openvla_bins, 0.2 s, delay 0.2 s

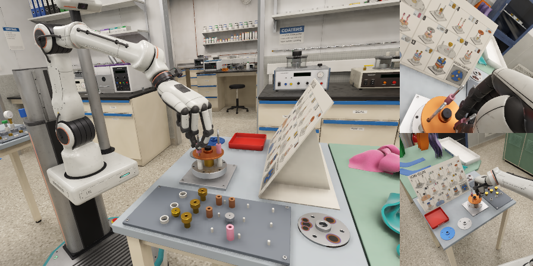R -7 27 691, 12 95 30, 80 9 -60, 4, tips 22 54 177, 34 79 178, 8 79 178, -14 61 80, -31 60 72. Base. Camera 373, -7 -94 -33

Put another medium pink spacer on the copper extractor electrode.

128 128 128 128 128 128 0 128 128 128 128 128 128 128 128 128 128 128 128 128 128 128 128 128 128
